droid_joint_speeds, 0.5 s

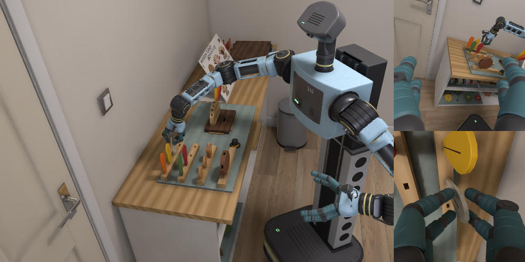R joints 71 43 -77 77 57 -85 68, 600 -319 129, 21 -27 -94, 80 -51 33, 13, tips 19 -14 131, 19 15 131, -19 13 131, -19 -13 131. L joints -34 35 64 117 126 -84 52, 341 395 321, 63 -74 -23, -66 -67 35, 112, tips 19 66 131, 19 -66 131, -19 -66 131, -19 66 131. Torso joints 713. Base. Camera 824 1017 1125, -20 -79 -58, -94 32 -10

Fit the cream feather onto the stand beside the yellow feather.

[0.00, 0.00, 0.00, 0.00, 0.00, 0.00, 0.00, 1.00, 0.000, 0.013, 0.002, 0.000, -0.012, 0.002, 0.000, -0.002, -0.002, 0.000, 0.000, 0.000, 0.00, 0.00, 0.00, 0.00, 0.00, 0.00, 0.00, 0.00, 0.000, 0.000, 0.000, 0.000, 0.000, 0.000, 0.000, 0.000, 0.000, 0.000, 0.000, 0.000, 0.000, 0.000, 0.000, 0.000]
